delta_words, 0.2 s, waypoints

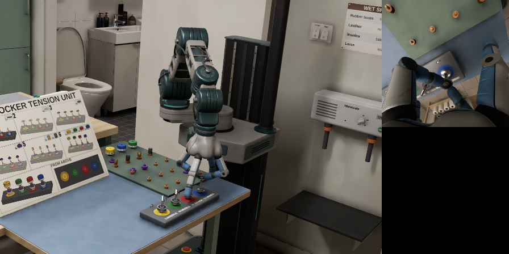R 88 665 1517, 0 100 0, 93 0 -37, 17, tips 0 -17 127, 110 0 149, 0 19 128, -109 0 149. Base. Camera 722, 3 31 95, 100 -9 0

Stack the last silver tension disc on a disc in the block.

R down 8 tipnear 1 close 15t500502499i501500500m500497498r499500500 B500500500
